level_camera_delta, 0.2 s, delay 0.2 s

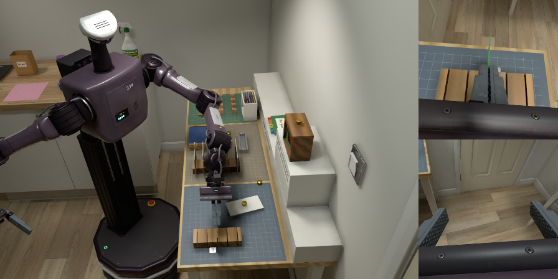R -587 800 596, 81 46 -36, -28 -25 -93, 110. L -22 976 791, 0 67 -74, -100 0 0, 1. Base. Camera 1879, -3 61 79, 100 5 0

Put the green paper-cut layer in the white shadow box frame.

R500500500500500500500 L501457500500500500499 B500500500
